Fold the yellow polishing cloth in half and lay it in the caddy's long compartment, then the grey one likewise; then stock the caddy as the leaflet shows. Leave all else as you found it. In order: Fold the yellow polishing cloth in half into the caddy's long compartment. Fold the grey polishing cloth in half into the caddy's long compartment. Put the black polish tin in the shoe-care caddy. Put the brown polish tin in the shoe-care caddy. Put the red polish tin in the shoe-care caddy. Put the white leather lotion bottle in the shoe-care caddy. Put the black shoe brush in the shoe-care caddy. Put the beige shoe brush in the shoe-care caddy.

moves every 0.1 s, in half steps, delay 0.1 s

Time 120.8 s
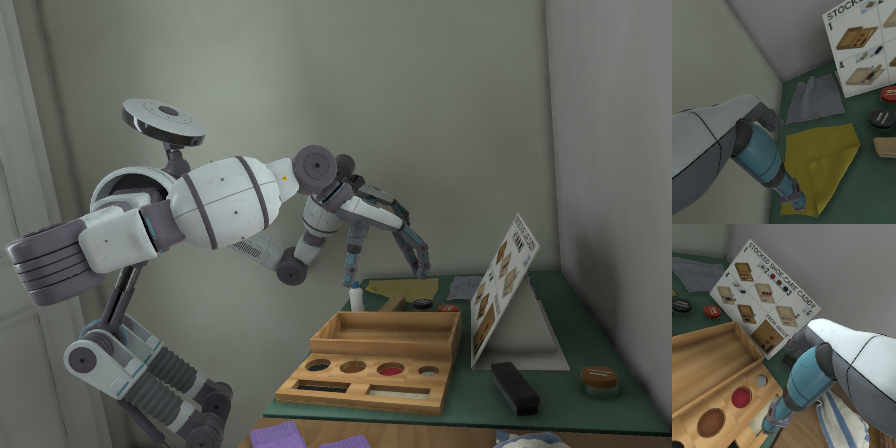C508 R516562470500600499600500509119t521486652i530630654m506630655e385528428 L533567624500600500400500491119t521513652i530370654m506370654e447597668

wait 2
B500497501
B501494502
B501491504
B502488505
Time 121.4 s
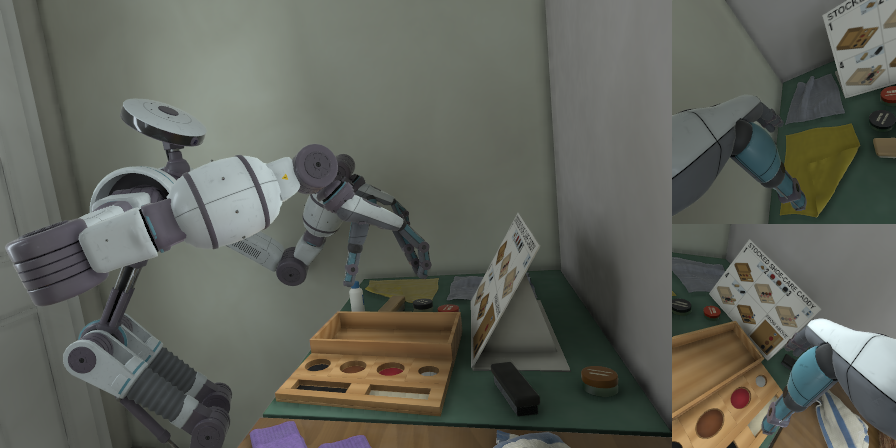C508 R517562470500600499600500509119t521486652i530630654m506630655e386528427 L533567623500600500400500491119t521513652i530370654m506370654e447597667

B502485505
B502482506
B503480508
B503478509
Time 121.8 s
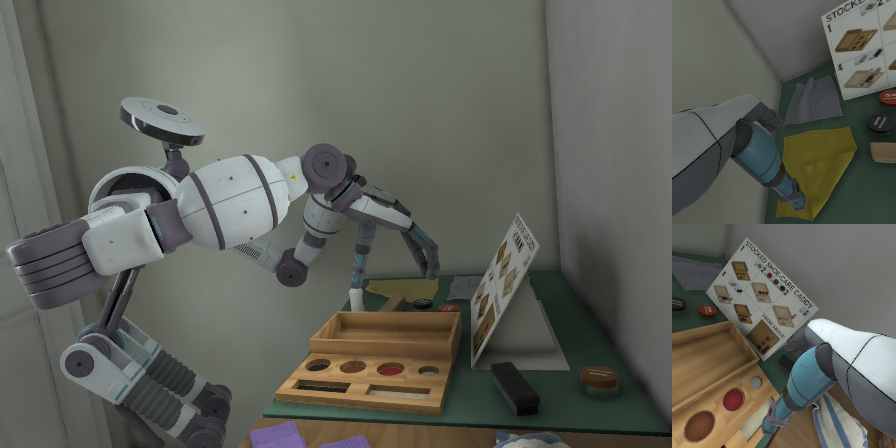C508 R521562466500600499599500511119t521486652i530630654m506630655e390527422 L534567620500600500401500489119t521513652i530370654m506370654e447597663

B503475509
B504473510
B504471511
B504469512
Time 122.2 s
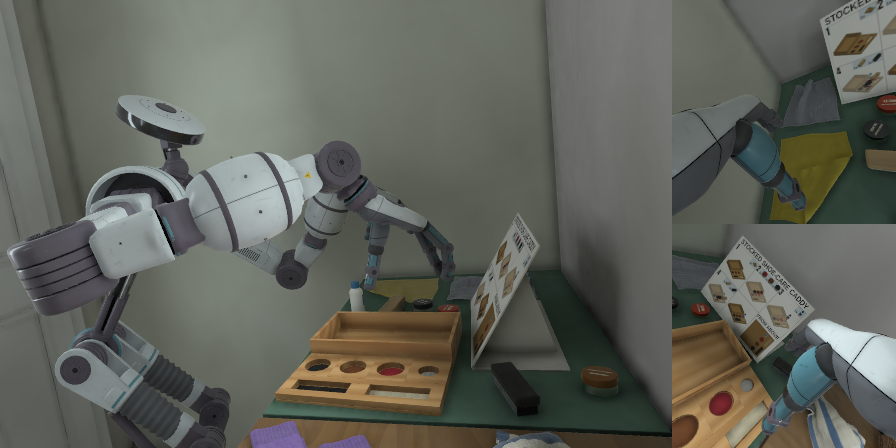C508 R528562459500600499599500515119t521486652i530630654m506630655e400527410 L536567614500600500401500486119t521513652i530370654m506370654e448597653

B504467512
B505466513
B505464514
B505463514
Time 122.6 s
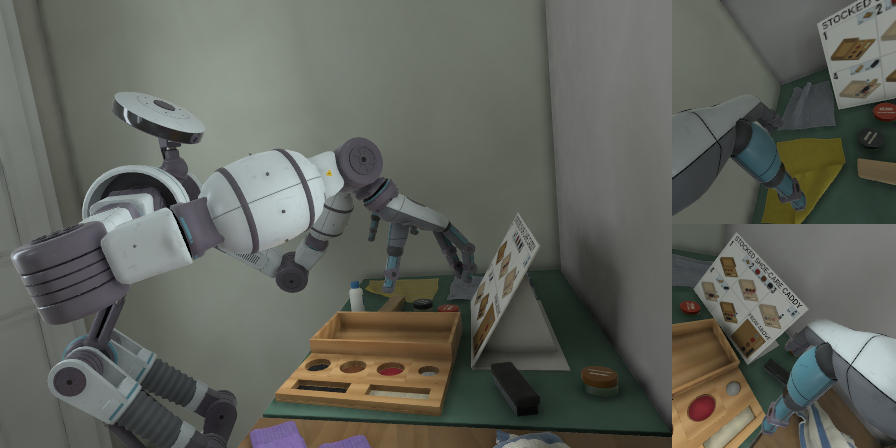C508 R537562452500600499598500518119t521486652i530630654m506630655e410527398 L539567607500600500402500482119t521513652i530370654m506370654e449597643

B506462514
B506461514
B505461515
B505461515
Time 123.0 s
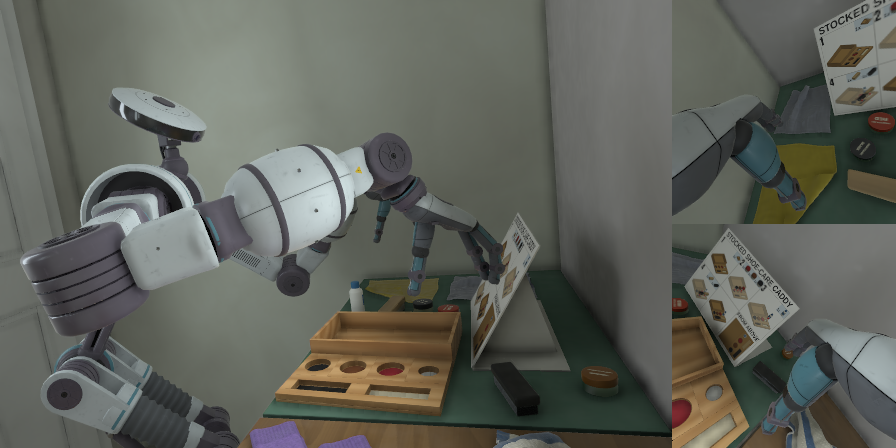C508 R547562444500600499597501523119t521486652i530630654m506630655e423527385 L542567599500600500403500478119t521513652i530370654m506370654e451597631

B506460515
B506460515
B506461515
B505461515
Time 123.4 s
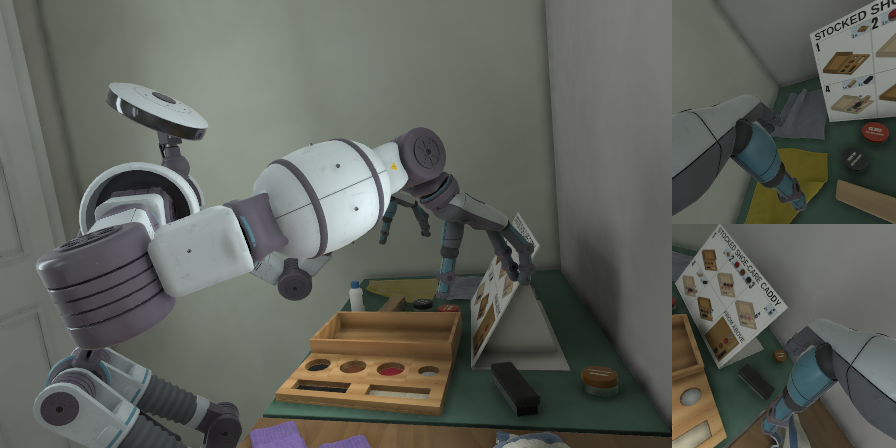C508 R558562437500600499596501527119t521486652i530630654m506630655e437527372 L546567591500600500404500473119t521513652i530370654m506370654e454597619

B505462514
B505463514
B505464513
B505466513
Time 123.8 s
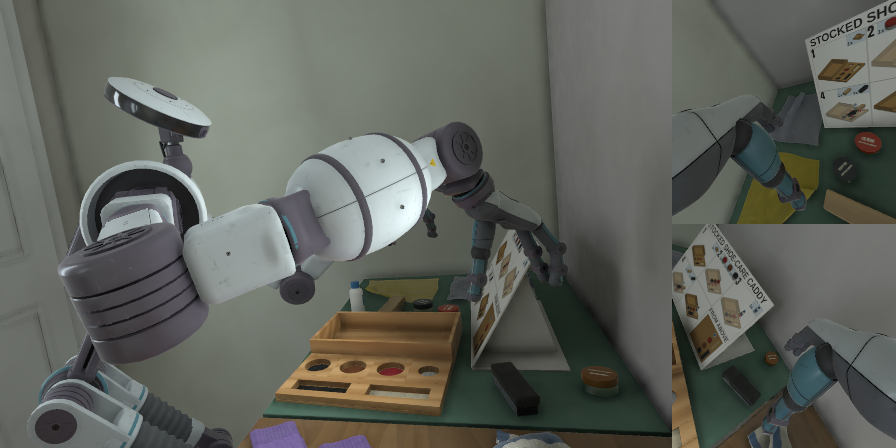C508 R568562430500600499595500531119t521486652i530630654m506630655e450527360 L550567584500600500405500469119t521513652i530370654m506370654e456597608

B505467513
B504469512
B504471511
B504473510
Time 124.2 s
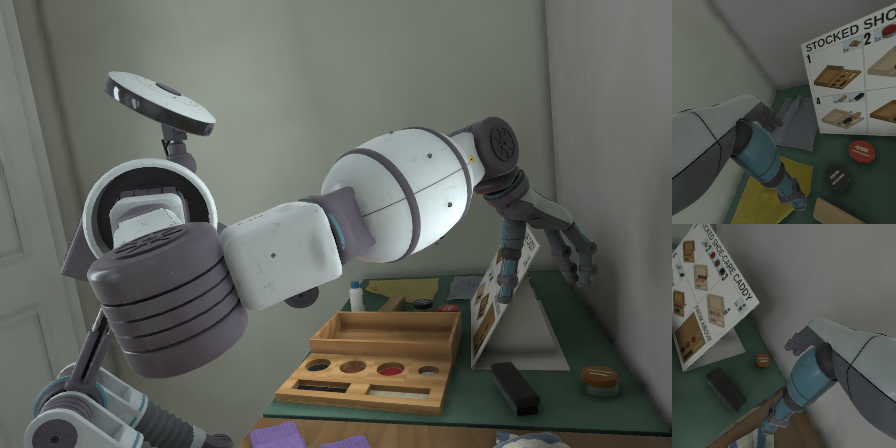C508 R577562425500600499594501535119t521486652i530630654m506630655e462527351 L553567578500600500406500466119t521513652i530370654m506370654e459597598

B503475509
B503478508
B503480508
B502483507
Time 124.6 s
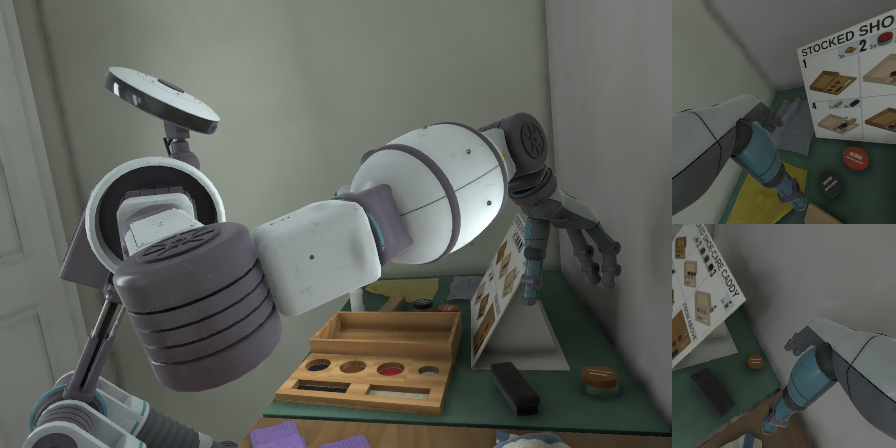C508 R584562421500600499593500537119t521486652i530630654m506630655e470527344 L556567573500600500407500463119t521513652i530370654m506370654e461597592

B502485506
B502488504
B501491503
B500494502
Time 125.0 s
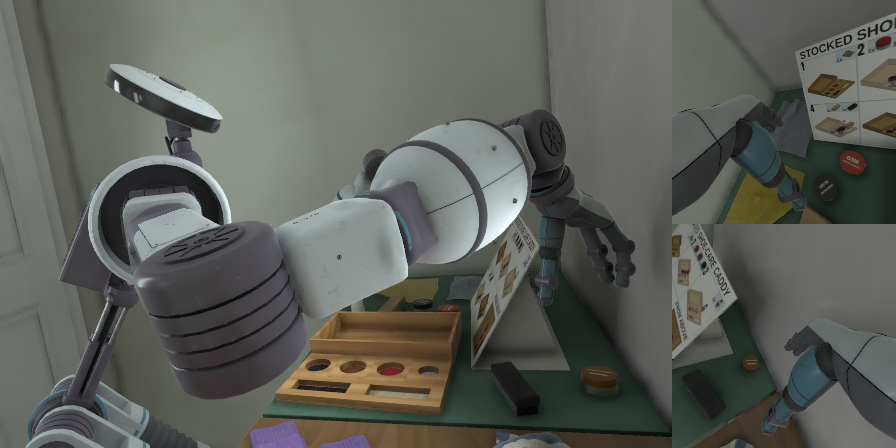C508 R588562419500600499592501538119t521486652i530630654m506630655e475527340 L558567571500600500408500462119t521513652i530370654m506370654e463597588

hold
hold
hold
hold
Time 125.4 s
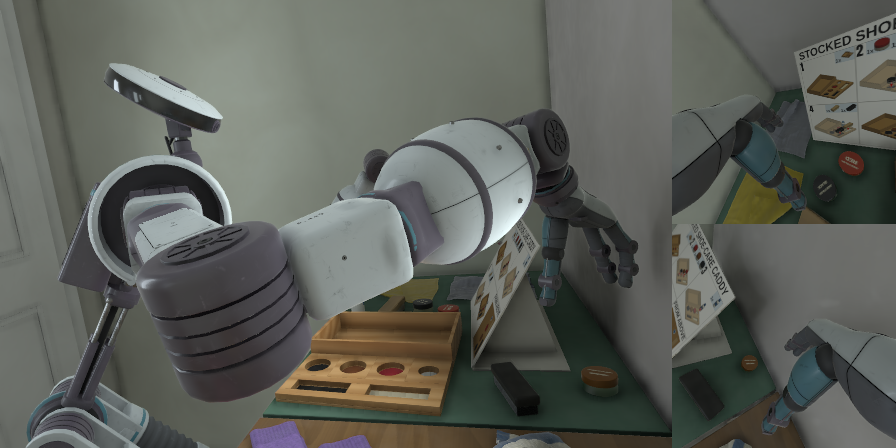C508 R588562419500600499592500538119t521486652i530630654m506630655e475528340 L558567571500600500408500462119t521513652i530370654m506370654e463597588

hold
hold
hold
hold
hold
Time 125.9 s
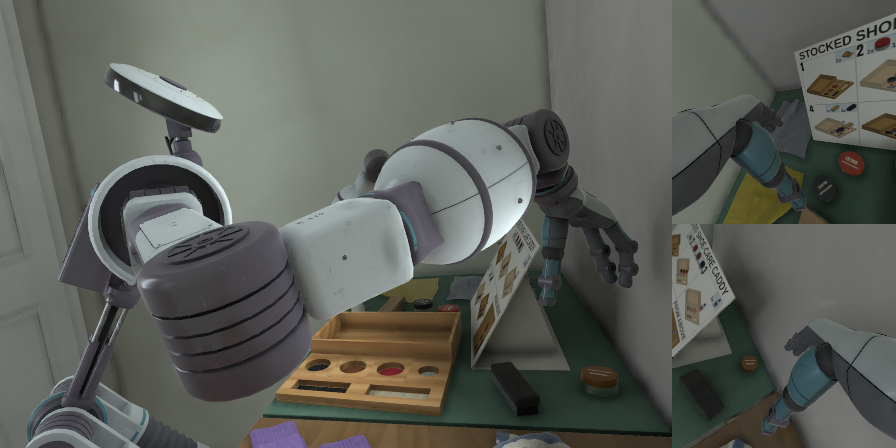C508 R588562419500600499592500538119t521486652i530630654m506630655e475528340 L558567571500600500408500462119t521513652i530370654m506370654e463597587

R500496500 L500496500
R500484500e500488500 L500484500e501488492
R500468500e498472500 L500468500e500474486
R500456500500500498500e496450498 L500454500500500498500e498460486
R498448500e494428497 L500448500e500454486
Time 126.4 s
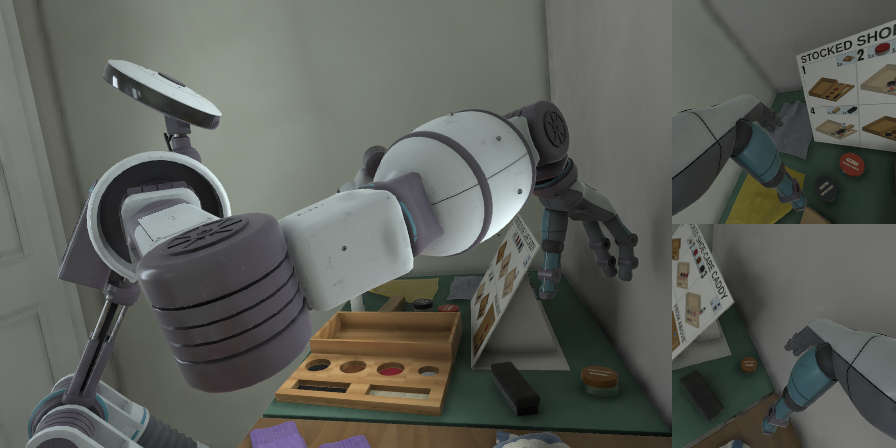C508 R588557419500600499592500538119t521486652i530630654m506630655e475521340 L558562571500600500408500462119t521513652i530370654m506370654e463592585

R498442502e491392495 L498442500e503448488
R500444500502500500500e487370495 L498444500502500500500e501450490
R502448498e488378497 L500450500e497452490
R500458500500500500500e492394501 L500454500e493452491
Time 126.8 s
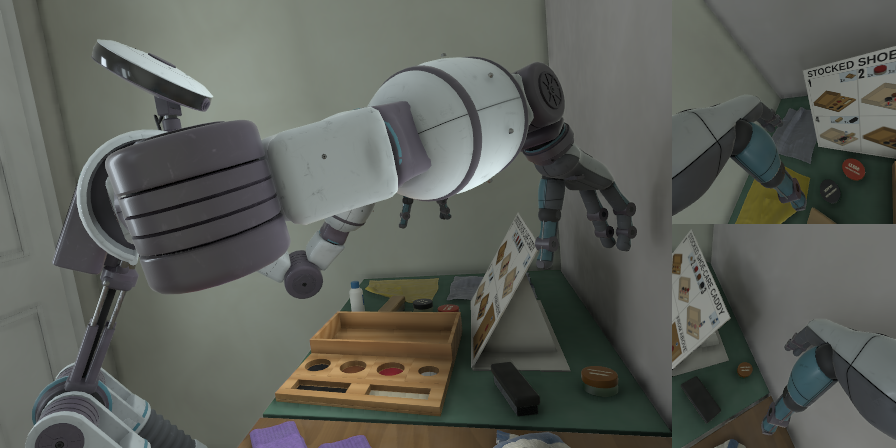C508 R588545419501600500592499538119t521486652i530630654m506630655e473496339 L558549571501600500408501462119t521513652i530370654m506370654e463581583

R502456500500500498500e492406503 L502456500500500500500e489452493
R502454500e492410503 L502454500500500498500e489450493
R500454500e493414505 L500456498e487452492
R498456500502500500500e495416505 L498456500e487450492
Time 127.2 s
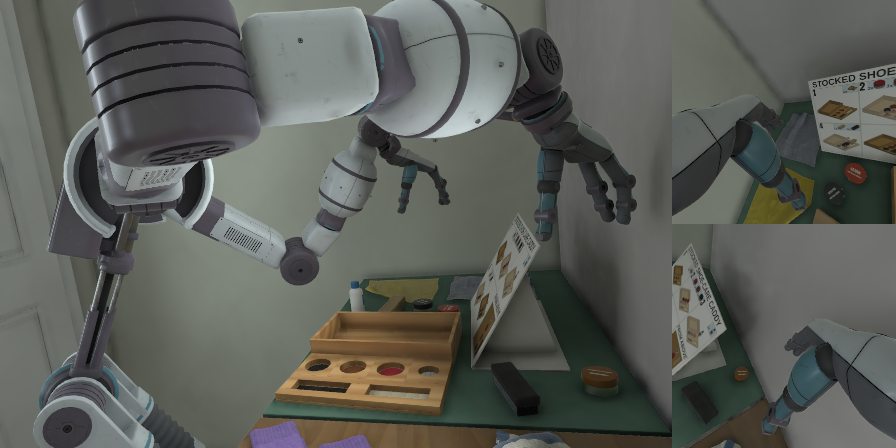C508 R588535419501600499592499539119t521486652i530630654m506630655e472476340 L558539571502600500408502462119t521513652i530370654m506370654e461570581

R500458500e495416507 L498460500e485450490
R500460500e495416509 L500460500e483450490
R500462500e495418511 L500462500e482450488
R500464500e497420512 L500466500e480450486
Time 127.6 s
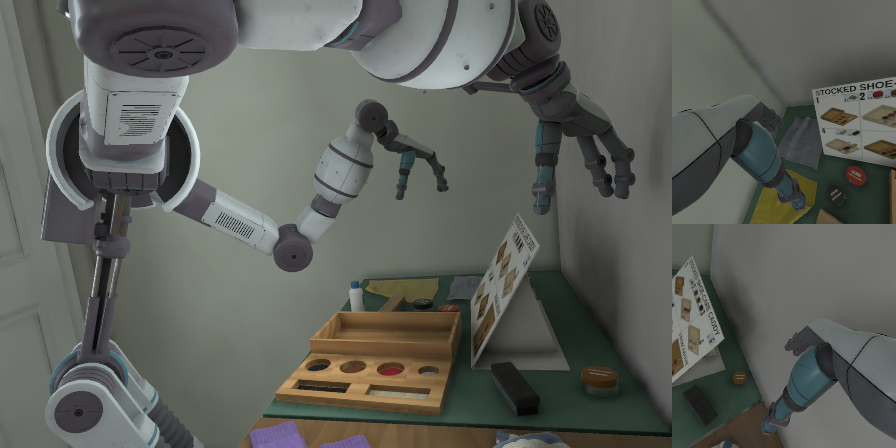C508 R588527419501600500592499539119t521486652i530630654m506630655e471462341 L558531571502600500408502462119t521513652i530370654m506370654e459561580

R500472500e500420516 L500474500e476452485
R500486502498500500500e502422520 L500486500500500502500e470458484
R502502500498500502500e508454517 L500506500e478478485
R502512502e507488509 L502516502498500502500e489500489
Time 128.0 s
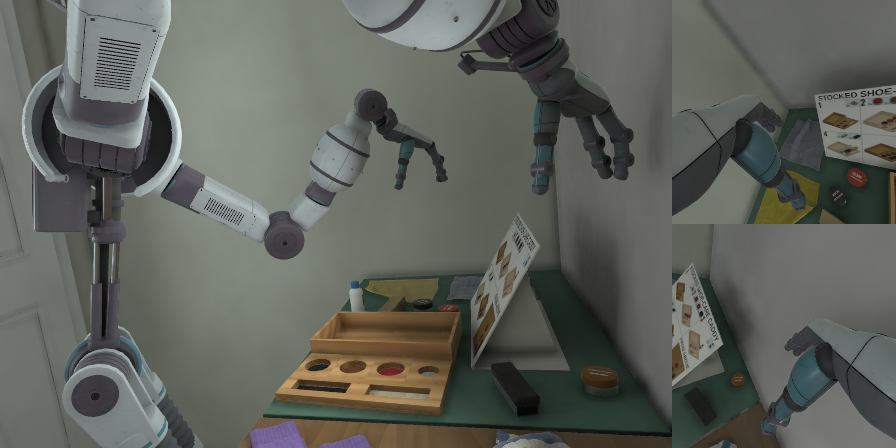C508 R588520419501600500592499539119t521486652i530630654m506630655e471444345 L558525571501600500408501462119t521513652i530370654m506370654e454551576

Re504510500
R502496500
hold
R496494498500500500500
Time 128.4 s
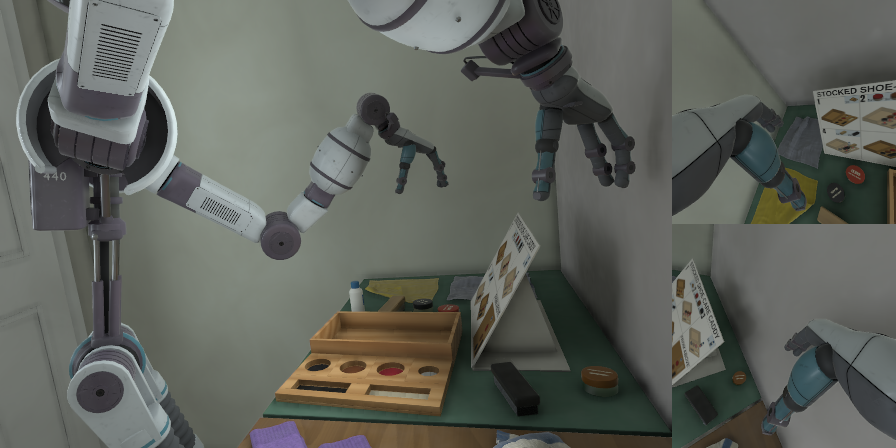C508 R589523420500600499592500539119t521486652i530630654m506630655e472443346 L558527571500600499408500462119t521513652i530370654m506370654e453551575

L496498498
R500496498
R498500496
R493502493500502502500
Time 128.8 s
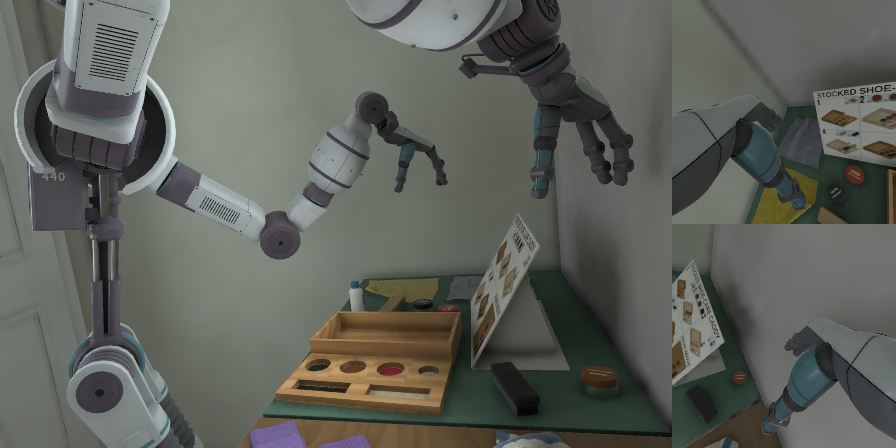C508 R588522419500600499592501539119t521486652i530630654m506630655e471443345 L558527571500600499408500462119t521513652i530370654m506370654e453551575

R489504489
R485504490
R480506488500500502500
R478508489500500504500
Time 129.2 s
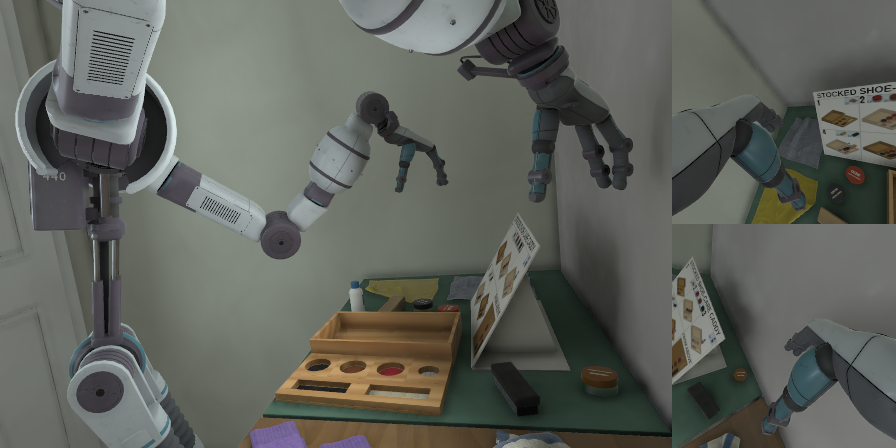C508 R586524417499600499593501538119t521486652i530630654m506630655e470445344 L558527571500600499408500462119t521513652i530370654m506370654e453551575

R476514489502502504500
R474516489502502504500
R471516491502500504500
R469516498502498504500
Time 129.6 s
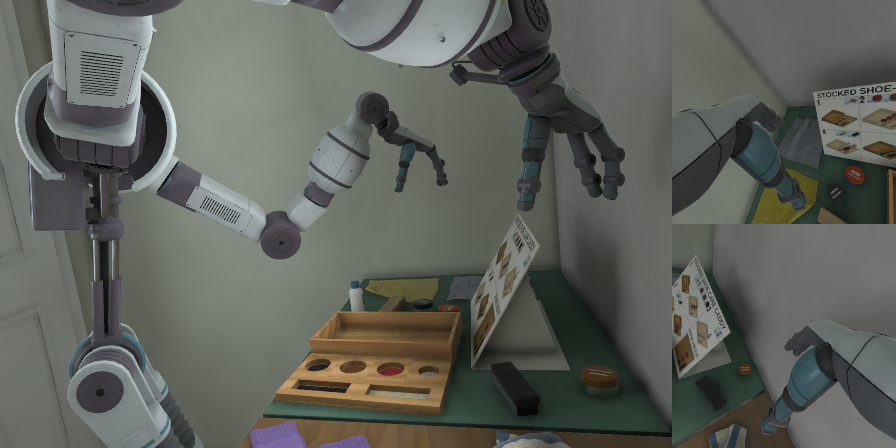C508 R580526415496600501593503537119t521486652i530630654m506630655e466452339 L558527571500600499408500462119t521513652i530370654m506370654e453551575

R466520504502498504500
R465522508503498506500
R465524514503496506500
R467522524502496504500
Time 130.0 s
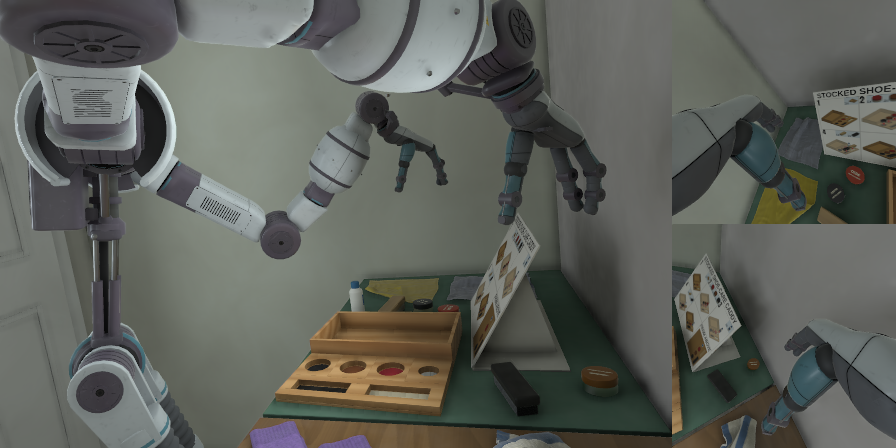C508 R572531416493600503592505538119t521486652i530630654m506630655e461467334 L558527571500600499408500462119t521513652i530370654m506370654e453551575

R466522532504494503500e493566495
R464520539504492503500e498574498
R465520545504492503500e502576504
R466518554502490504500e509576509
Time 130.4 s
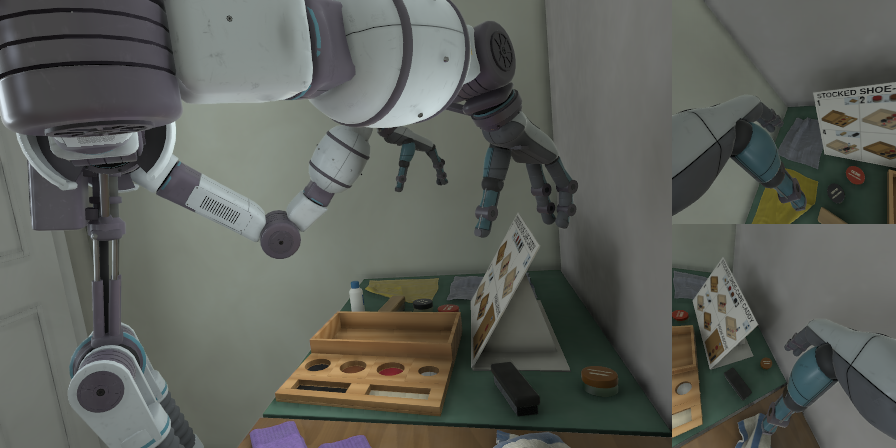C508 R565536424491599505590506543119t521486652i530630654m506630655e460483334 L558527571500600500408500462119t521513652i530370654m506370654e453551575

R469510564504490502500e516574516
R470502570504488500500
R467508575504486502500
R469498578502486500500
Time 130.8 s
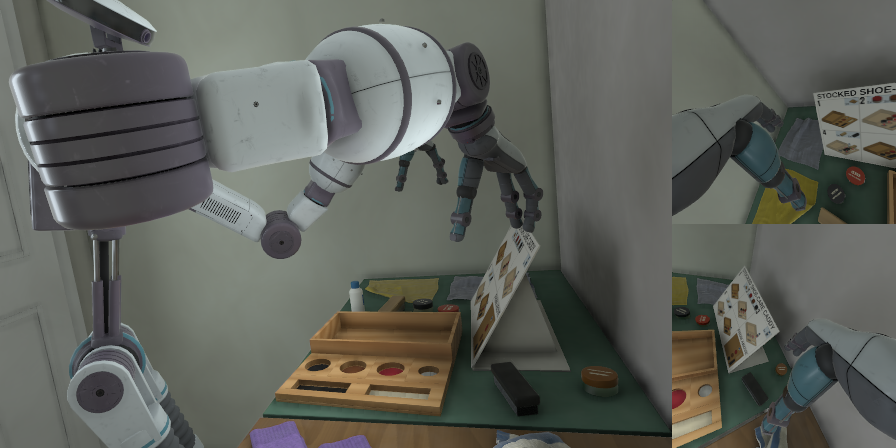C508 R558538436489599507587506549119t521486652i530630654m506630655e463494336 L558527571500600500408500462119t521513652i530370654m506370654e453551575

R469492580502486498500
R468490584502484498500
R464488585502482498500
R458484588502480496500
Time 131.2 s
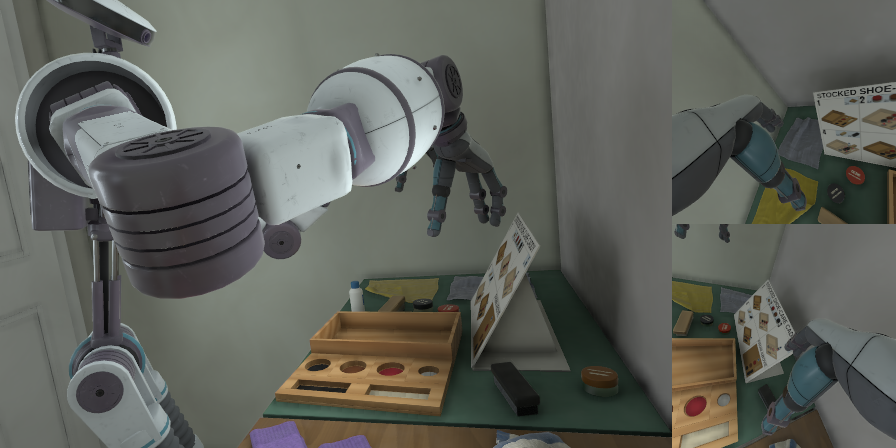C508 R551537456490599507580504560119t521486652i530630654m506630655e472511347 L558527571500600500408500462119t521513652i530370654m506370654e453551575

R452484586502478496500e538534544
R448484583500476496500e538526544
R447484577500474496500e538522544
R446486571500476496500e537520542
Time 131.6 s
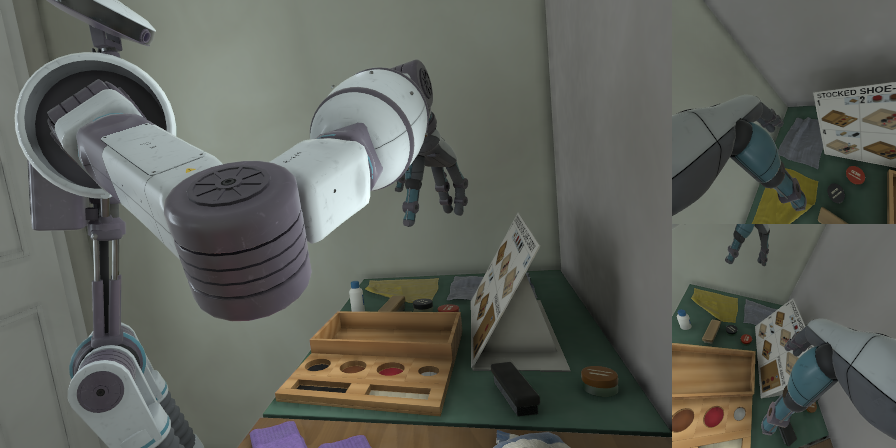C508 R540533474492600505569501573119t521486652i530630654m506630655e480518356 L558527571500600500408500462119t521513652i530370654m506370654e452551575

R447484565498478496500e537518542
R451480558498478496500e535512540
R456482550498480496500e531508537
R459488543500482496500e526506533
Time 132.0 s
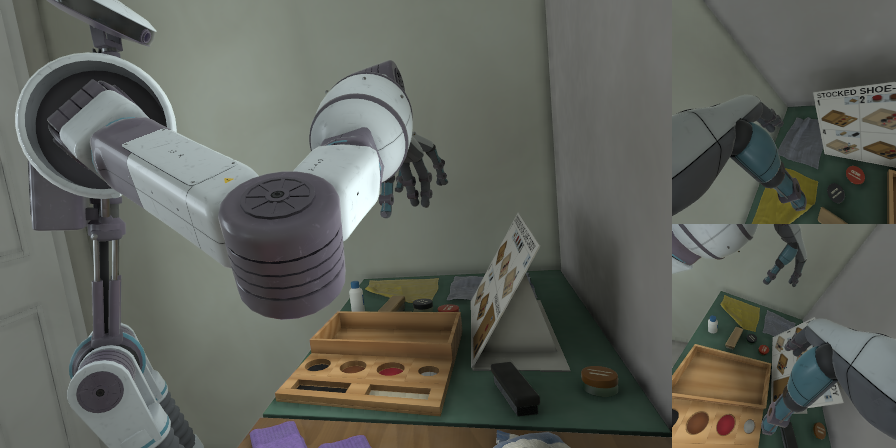C508 R529529487495600502555501583119t521486652i530630654m506630655e488521365 L558527571500600500408500462119t521513652i530370654m506370654e453551575

R464488537500484496500e524504529
R470486532500486496500e521502526
R475490525498490496500e517500522
R480492519498492496500
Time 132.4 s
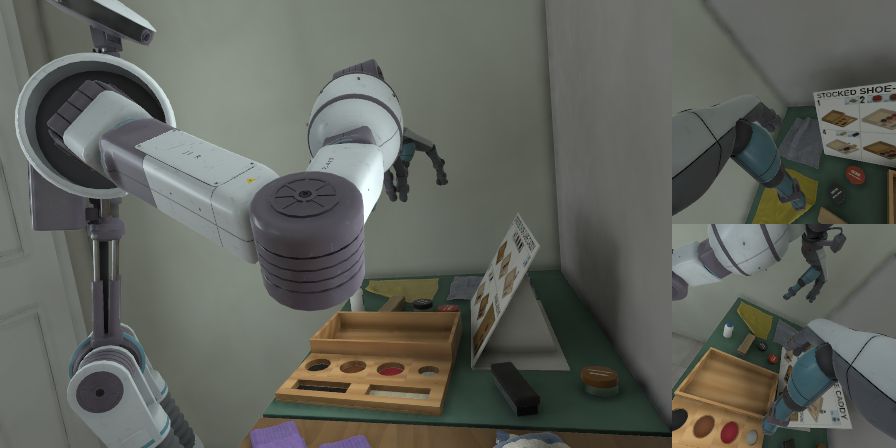C508 R522527495499600501546500589119t521486652i530630654m506630655e493521371 L558527571500600500408500462119t521513652i530370654m506370654e453551575

R485494512500494498500
R491498507
hold
hold
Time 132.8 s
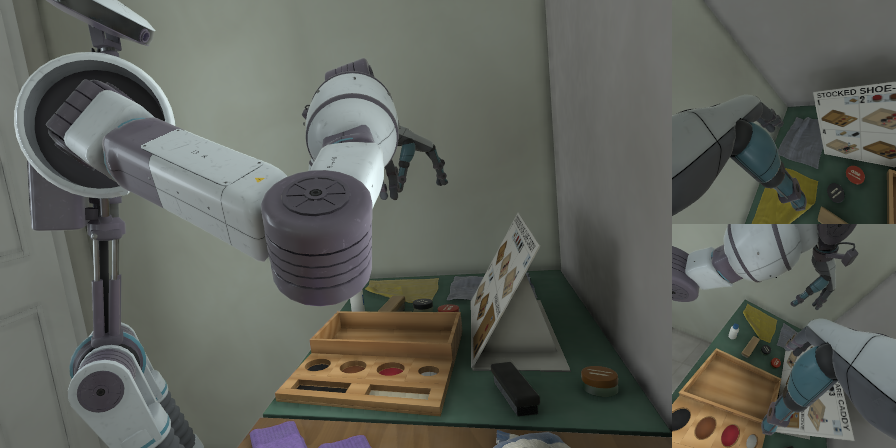C508 R519526497500600500543500590119t521486652i530630654m506630655e494522373 L558527571500600500408500462119t521513652i530370654m506370654e452551575

hold
hold
Lm500501500
Li498500500m500515501
Li495500500m500553484
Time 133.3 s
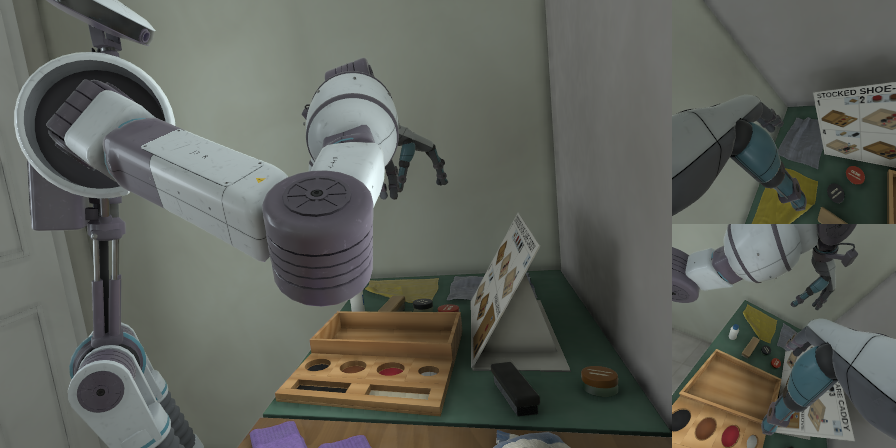C508 R519526497500600500543500590119t521486652i530630654m506630655e494522372 L558527571500600500408500462119t521514652i530370654m506370654e452551575

Li493500499m502570455
Li494500499m503556446
Lm502524459
Lm501506482
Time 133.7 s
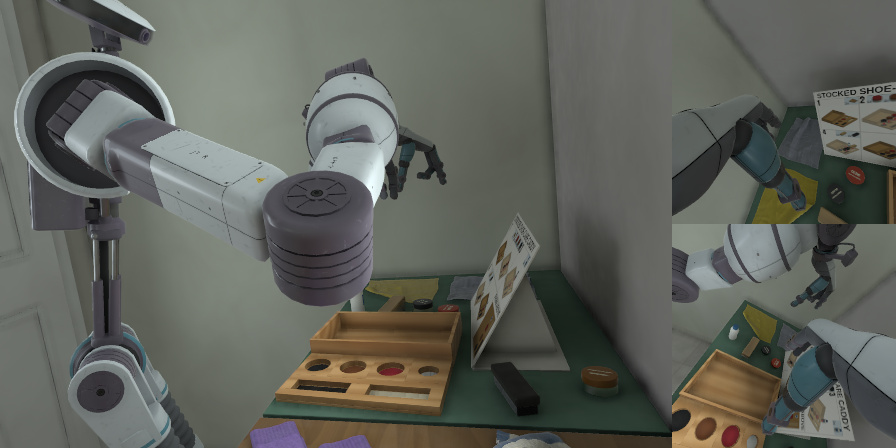C508 R519526497500600500543500590119t521486652i530630654m506630655e494522372 L558527571500600500408500462086t521514652i523371653m508443608e452551575

Lm500502492
Lm500500494
hold
Rm500499500
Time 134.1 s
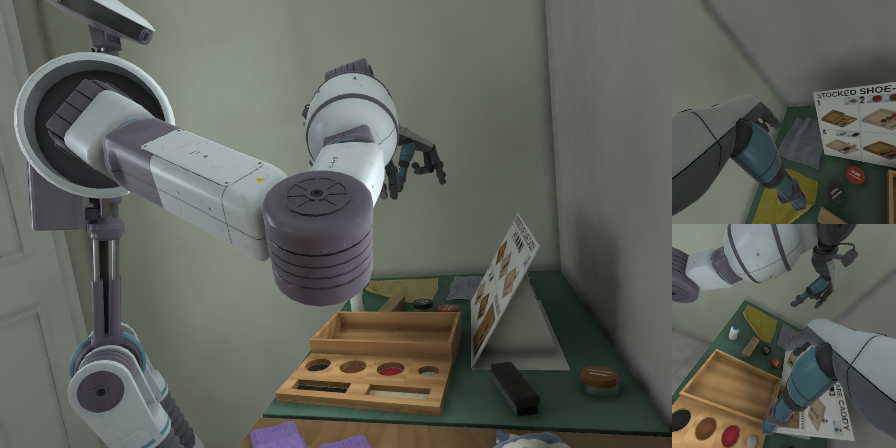C508 R519526497500600500543500590119t521486652i530630654m506630655e494522372 L558527571500600500408500462085t521514652i522371653m508446594e452551575

Ri498500500m500485501
Ri495500500m500447484
Ri493500499m502430455
Ri494500499m503444446
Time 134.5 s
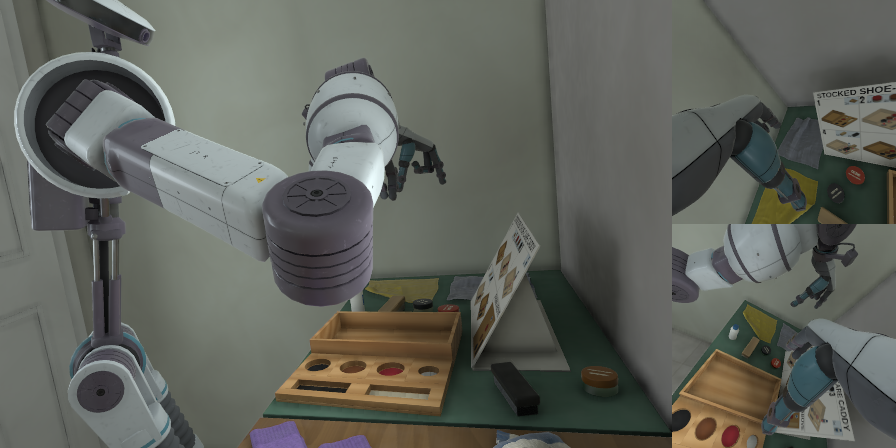C508 R519526497500600500543500590105t521486652i527629653m505594648e494522372 L558527571500600500408500462086t521514652i522371653m508445593e452551575

Rm502475459
Rm501494482
Rm500498492
Rm500500494
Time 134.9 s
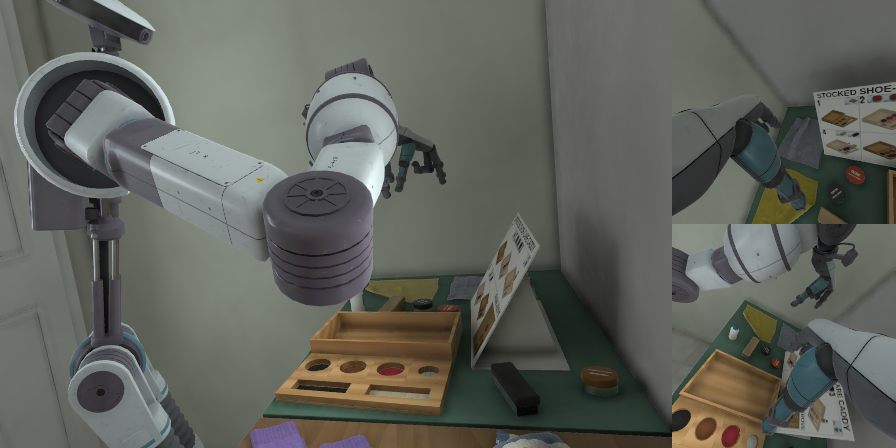C508 R519526497500600500543500590085t521486652i522629653m508554598e494522372 L558527571500600500408500462086t521514652i522371653m508445593e452551575

hold
hold
R503506510t500503501i499489502 L501506508t500497501i499511502e496500515
R509514523500498500500t500507501i499486502 L502512516500502500500t500493501i499514502e490498531
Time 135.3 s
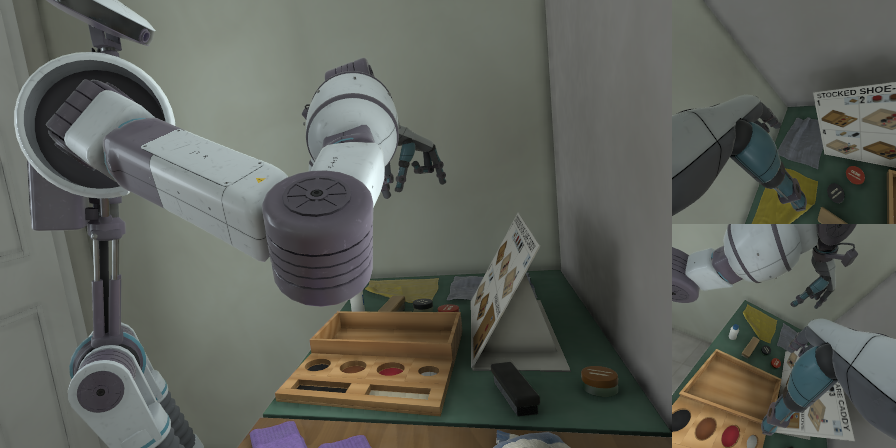C508 R519526497500600500543500590085t521486652i522629653m508554593e494522372 L558527571500600500408500462086t521514652i522371653m508445593e452551575

R518526546t500510501i500485501 L502526532500506500500t500490501i500516501e477496557
R524534566t500511500i500488500 L504534546500508500500t500489500i500512500e465492579
R530544579500498498500t500510500i500489500 L503546556500508500500t500490500i500511500e456490588
R532548585500496498500t500510500i500489500 L501550560498508500500t500490500i500510500e457496574
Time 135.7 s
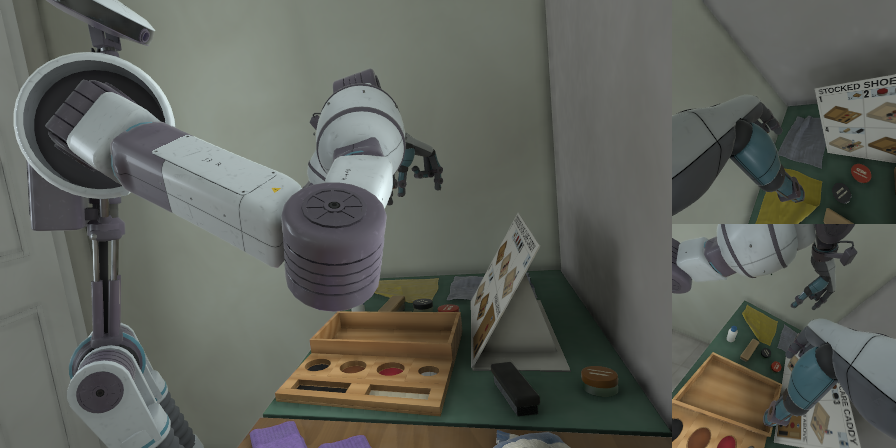C508 R523531506499600500542500591066t522496653i522612654m508554593e498527381 L558532577500600501406500465066t522504653i522388654m508445593e448550586

R533548587t500511500i500494500 L501546560498510498500t500489500i500506500e461504547
R535550586500498500500t500512500i500494500 L503546558498510498500t500488500i500506500e465512530
R534550584500496498500t500512500i500495500 L503548556500510500500t500488500i500505500
R532552585t500502500i500496500 L503552558500510500500t500498500
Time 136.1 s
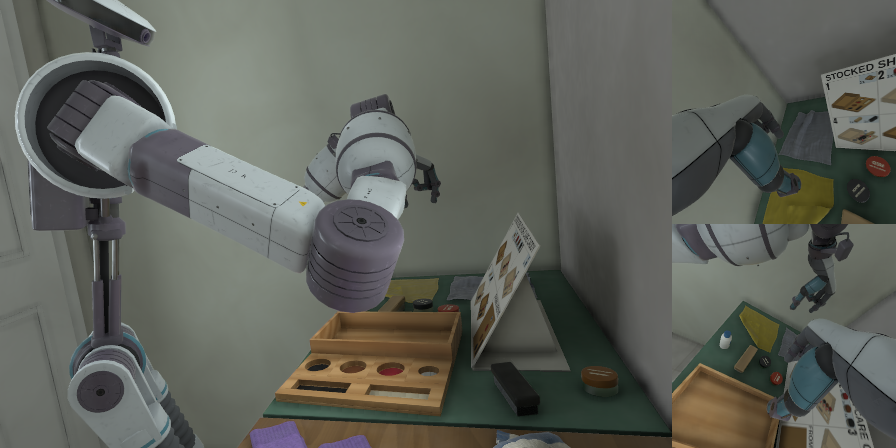C508 R531543527499600499539501592046t522511653i521601654m508554593e504536403 L559543591500600500404500472046t522489653i521399654m508445593e438551599

R533548587502498498500t500509500i501488499m500500497 L503548560500508498500t500491500i501512499m500501497
R533548589502498498500t500501500i500499500m501500500 L503546558500508498500t500499500i500501500m500501500
R533550587502498498500t499500500i500500501m500500501 L503548558500510500500t499500500i500500501m500500501
R534550584502496498500t500501500i500505501 L503548558500510500500t500499500i500495501
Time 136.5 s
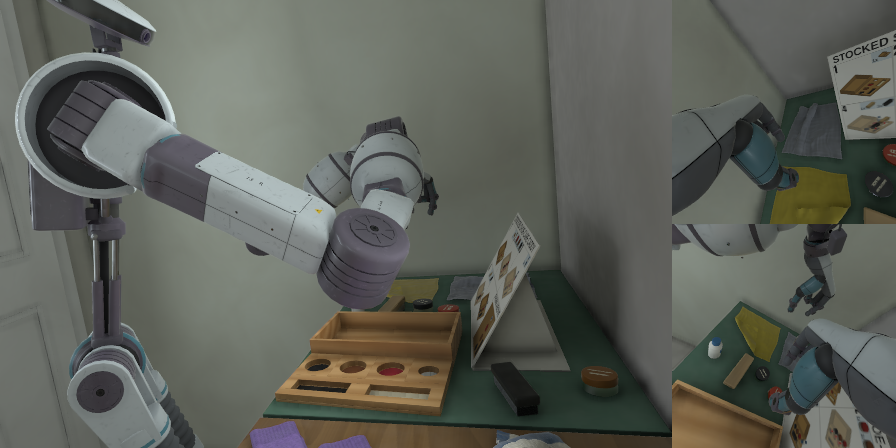C508 R538553546499600499537501593036t522518653i522594654m509554592e506540421 L559554604500600500402500479036t522482653i522406654m508446592e433552604

R534550584t500501500i500502500 L503548558500508498500t500499500i500498500
R535550586502498498500t500502500 L503548558500508498500t500498500
R533550587502498498500 L503548558500510498500
R535548586502498498500 L503548558500510500500
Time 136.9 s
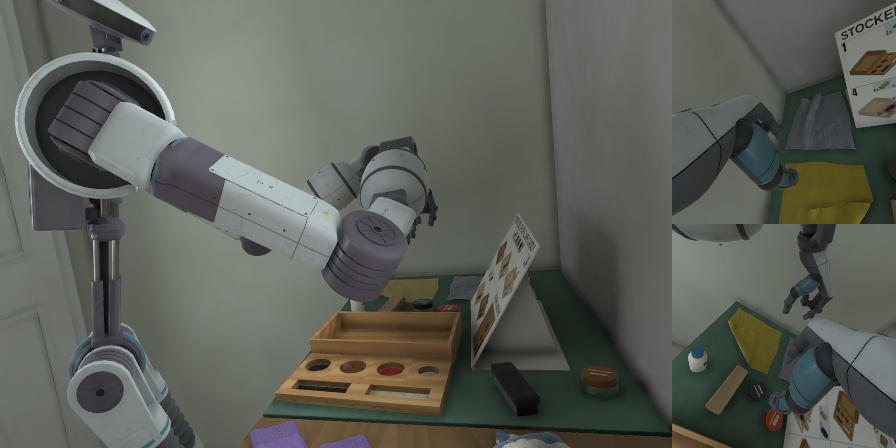C508 R545564564500600499535501594038t521518653i522597655m508554593e507542438 L560564616500600500401500486038t521482653i522403655m508445593e429552607

R535550586502496498500 L501550558500508500500
R534552584 L503550556500508498500
R532558581 L502556552500508498500
R529566573502498498500 L502562550500508500500
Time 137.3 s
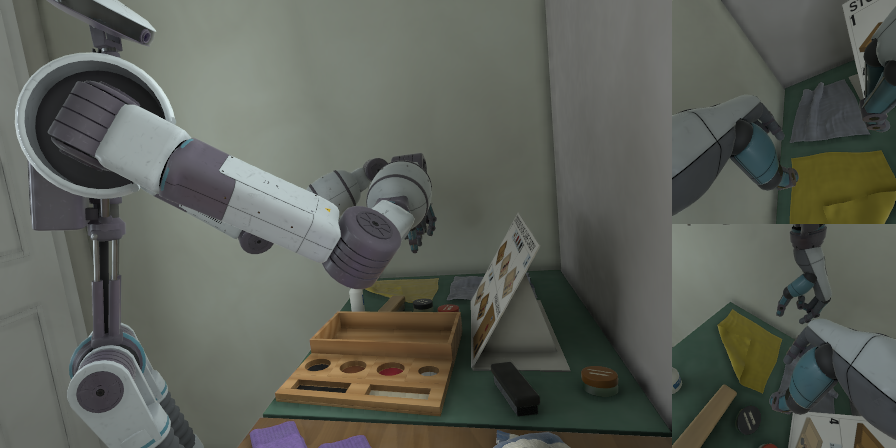C508 R552575583500600499533501594038t521518653i522598655m508554593e506542457 L561575628500600500400500493038t521482653i522402655m508445593e428551610

R525576559 L501576542500506500500
R519588544 L502586530500504500500
R511592523e481516528 L501590512
R505584505 L500580504502502498500
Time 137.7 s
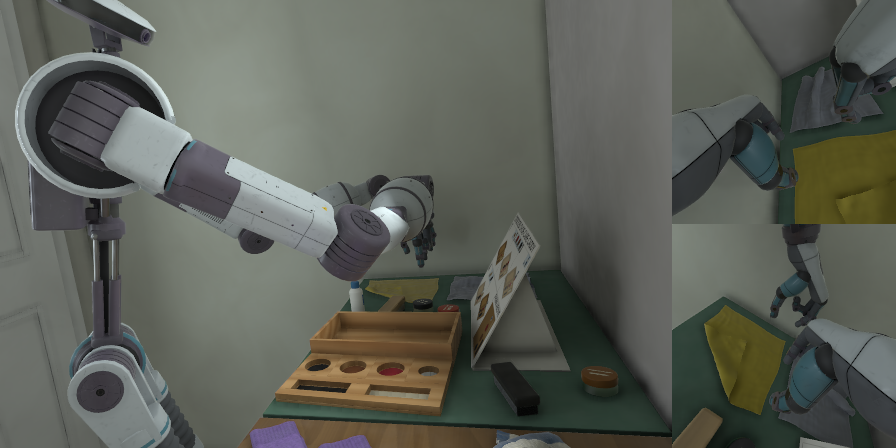C508 R556593595500600499532501595038t521518653i522598654m508554593e502544468 L561593637499600499400499497038t521482653i522402654m508445593e428552608

R502560498502500498500 L500558498
R498542496 L498538498
R500518498 L500516500
hold
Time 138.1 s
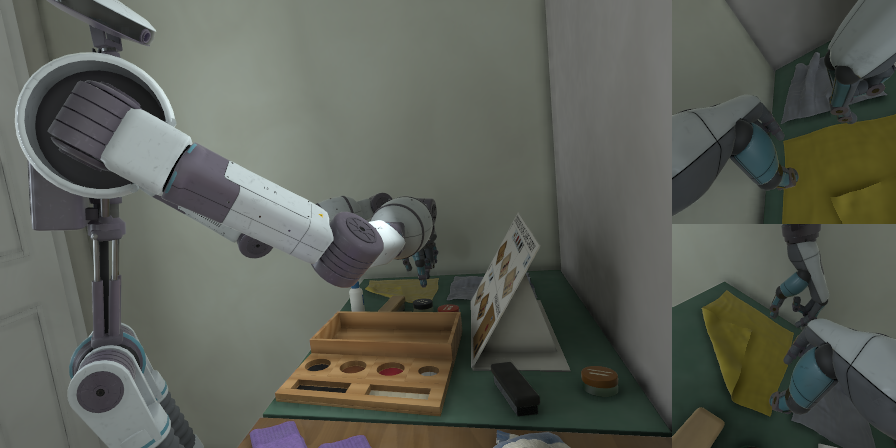C508 R557604595500600500532500595038t521518653i522598655m508554593e499546469 L561604636500600500400500498038t521482653i522402655m508445593e427554606

hold
hold
R500508500 L502508502
R500518502 L503518506
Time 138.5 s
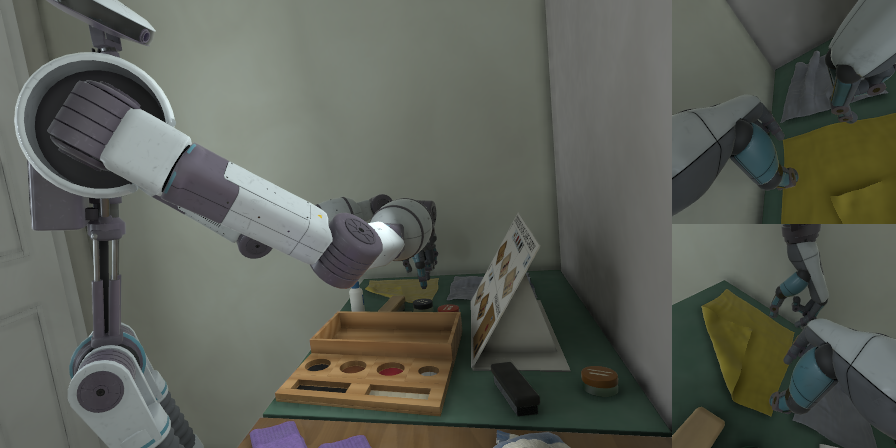C508 R557605595501600500532500595038t521518653i522598655m508554593e499547469 L561604637500600500400500498038t521482653i522402655m508445593e427554606

R498532502 L505532507
R498540504 L507540511
R498534504 L507532507
R498522502 L502520502
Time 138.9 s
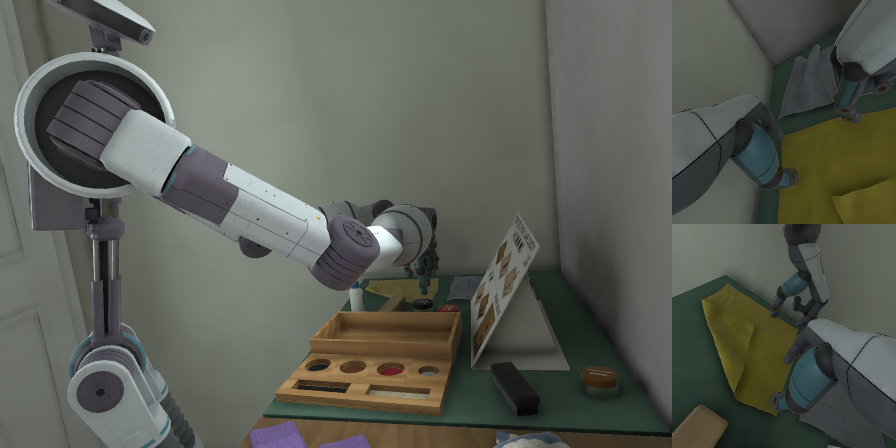C508 R557611595500600500532500595038t521518653i522598655m508554593e497548470 L562611638500600500400500498038t521482653i522402655m508445593e429554605

L500508500
R500502498
hold
hold
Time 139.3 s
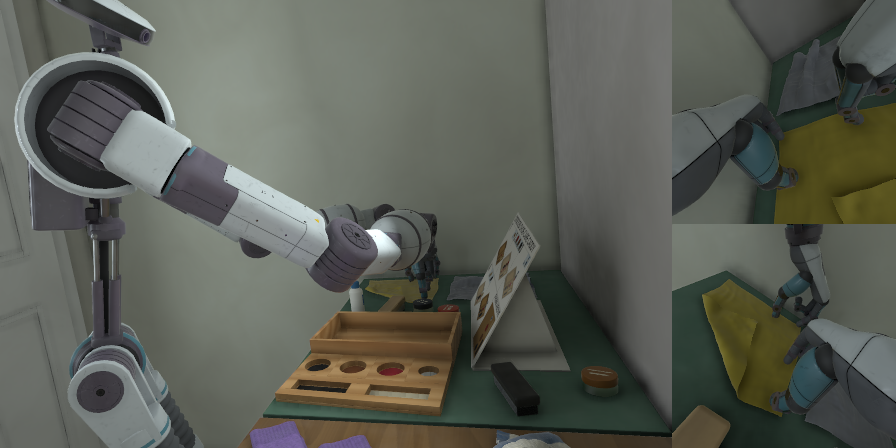C508 R556613596501600500532500595038t521518653i522598654m508554593e497549471 L562613639500600500400500498038t521482653i522402654m508445593e430554604

R500502500
R500502500 L500502500
R500504500 L500504500
R500504500 L500506500
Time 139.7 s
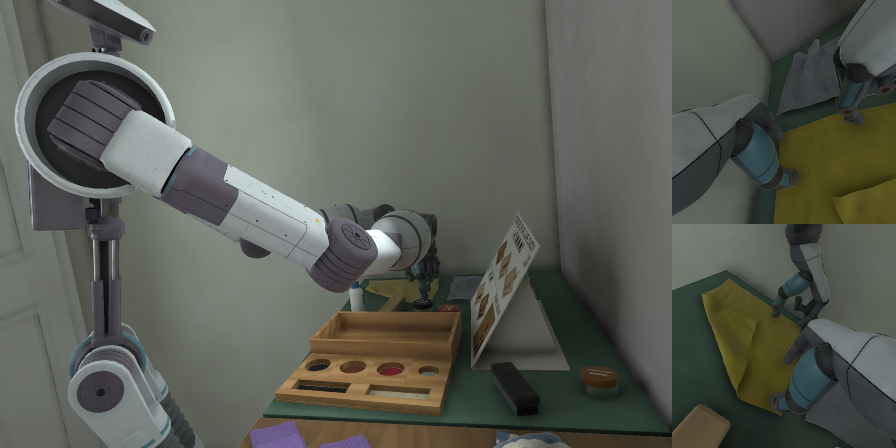C508 R556614595501600500532500595038t521518653i522598655m508554593e497549471 L562614639500600500400500498038t521482653i522402654m508445593e430554604

R500506500 L500506500
R500506500 L500504500
R500506500 L500506500
R500506500 Li499500500
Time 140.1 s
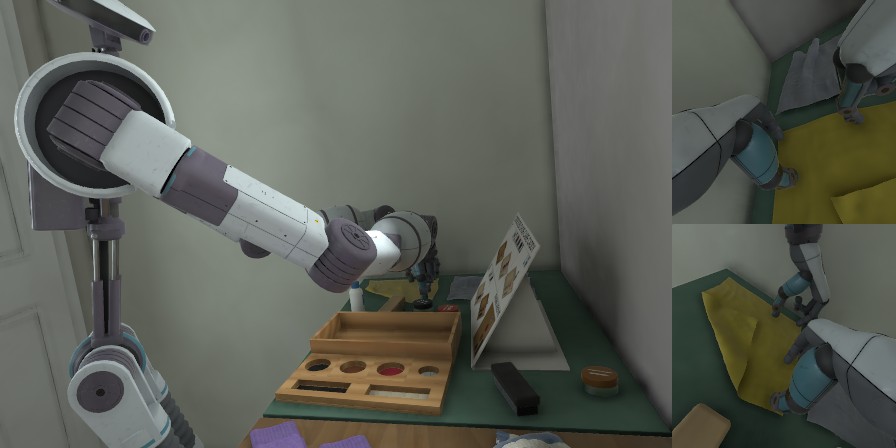C508 R556615595501600500532500595038t521518653i522598655m508554593e496549472 L562615639500600500400500498038t521482653i522403654m508445593e430554604

hold
R500506500
Rt501500500 L500506502
hold
Lt501500500
hold
Li500499501
hold
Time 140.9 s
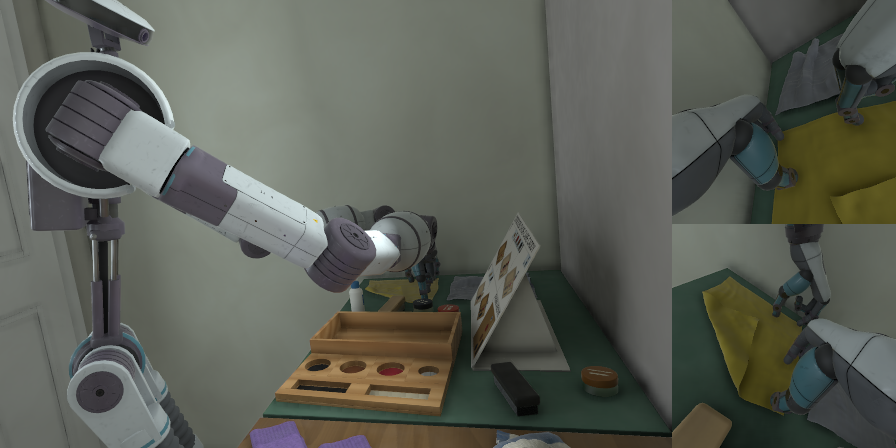C508 R556615595501600500532500595037t521518653i522598654m508554593e496549472 L562615638501600500400501498038t521482653i521403654m508445593e430554604

hold
Rt501503500i500497500 Lt500497500i500503500
R502504504t501507500i500493500 L500506502t500493500i501507500
R503504506t501510500i501490500 L498506502t500490500i501510500
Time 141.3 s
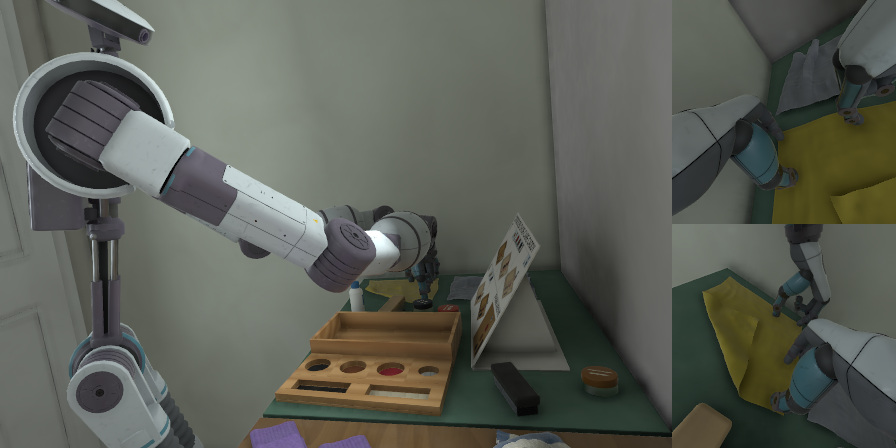C508 R556615596501600500532500595035t521520653i521597654m508554593e496549472 L562614638501600500400501498035t521480653i521403655m508445593e430554604

R503504506t501511500i501488500 L494506501t500489500i502513500
R502504504t500510500i501488500 L492506501t500490500i500501499
R503506506t500510500i501488500 L492506501t500490500
R503506506t500510500i501488500 L492506501t500490500
